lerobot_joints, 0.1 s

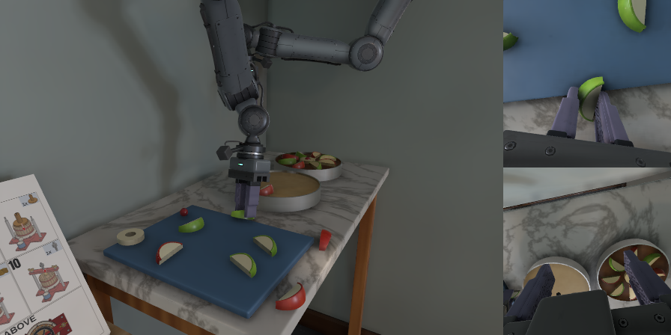R joints 18 -6 -25 85 9 -103 16, 497 -56 230, 0 0 -100, 0 -100 0, 94. L joints 56 31 -121 84 -54 -31 36, 300 270 29, -5 25 -97, 93 -34 -14, 25. Torso joints 787. Base. Camera -70 886 351, 48 -83 -29, -87 -50 0
{"right_j1.pos": 17.6, "right_j2.pos": -5.9, "right_j3.pos": -24.6, "right_j4.pos": 84.6, "right_j5.pos": 9.3, "right_j6.pos": -103.1, "right_j7.pos": 16.1, "right_grip.pos": 100, "left_j1.pos": 55.6, "left_j2.pos": 30.7, "left_j3.pos": -120.5, "left_j4.pos": 83.8, "left_j5.pos": -53.6, "left_j6.pos": -30.7, "left_j7.pos": 36.2, "left_grip.pos": 26, "t1.pos": 786.8, "forward.pos": 0.0, "left.pos": 0.0, "turn_left.pos": 0.0}

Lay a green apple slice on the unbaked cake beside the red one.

{"right_j1.pos": 17.6, "right_j2.pos": -5.9, "right_j3.pos": -24.5, "right_j4.pos": 84.6, "right_j5.pos": 9.3, "right_j6.pos": -103.2, "right_j7.pos": 16.1, "right_grip.pos": 100, "left_j1.pos": 58.1, "left_j2.pos": 31.3, "left_j3.pos": -121.0, "left_j4.pos": 87.6, "left_j5.pos": -56.0, "left_j6.pos": -30.8, "left_j7.pos": 39.2, "left_grip.pos": 24, "t1.pos": 786.5, "forward.pos": 0.0, "left.pos": 0.0, "turn_left.pos": 0.0}
